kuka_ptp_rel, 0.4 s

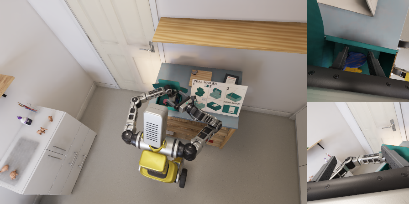R joints 70 28 -10 133 -102 80 45, 352 -62 458, 50 86 -7, 81 -50 -31, 110. L joints 86 14 -91 69 -81 70 -37, 524 -25 55, 0 -35 -94, -100 0 0, 47. Torso joints 333. Base. Camera -209 -257 1506, 41 27 -87, 27 -95 -17

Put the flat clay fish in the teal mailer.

R: PTP_REL {A1 -0.05, A2 0.03, A3 0.05, A4 0.00, A5 0.04, A6 -0.01, A7 -0.04}
L: PTP_REL {A1 -2.83, A2 -0.70, A3 -1.09, A4 -1.48, A5 -1.38, A6 -2.47, A7 -1.20}
L: GRIP(57.6)
